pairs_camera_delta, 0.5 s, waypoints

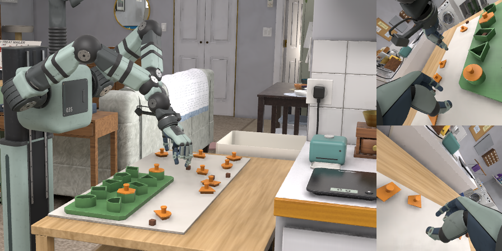R -20 116 1783, -3 98 19, 72 16 -68, 17, tips 13 18 104, 13 60 105, 5 36 62, -8 33 55. L -59 81 1961, -4 99 13, -70 -12 70, 15, tips 13 -20 104, 13 -59 106, 6 -36 62, -9 -33 55. Base. Camera 1305, 2 -98 -18

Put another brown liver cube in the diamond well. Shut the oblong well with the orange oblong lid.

R: position x=+92 y=+21 z=+87 rotation rx=-0.5 ry=-10.5 rz=-2.3 thumb thumb_x=+0 thumb_y=+0 thumb_z=+0 index index_x=+0 index_y=+0 index_z=+0 middle middle_x=+0 middle_y=+0 middle_z=+1 ring ring_x=+0 ring_y=+0 ring_z=+0 | L: position x=+57 y=+32 z=+100 rotation rx=+3.2 ry=-24.4 rz=-4.5 grip=-1 thumb thumb_x=+0 thumb_y=+0 thumb_z=+0 index index_x=+0 index_y=+0 index_z=+0 middle middle_x=+0 middle_y=+1 middle_z=+0 ring ring_x=+0 ring_y=+0 ring_z=+0 | base forward=+0 left=+0 turn_left=+0.0
